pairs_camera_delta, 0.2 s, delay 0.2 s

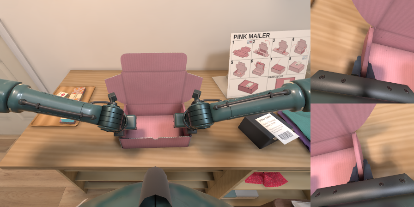R 118 79 592, -1 23 97, 100 -2 2, 9. L -122 90 592, -1 24 97, 100 -3 2, 9. Base. Head 0 45. Camera 505, 0 -71 -70

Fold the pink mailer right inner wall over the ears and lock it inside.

R: position x=+0 y=+10 z=+9 rotation rx=-0.2 ry=+0.0 rz=+0.0 grip=-1 | L: position x=-1 y=+2 z=+2 rotation rx=+0.5 ry=-0.2 rz=-0.2 grip=-8 | base forward=+0 left=+0 turn_left=+0.0
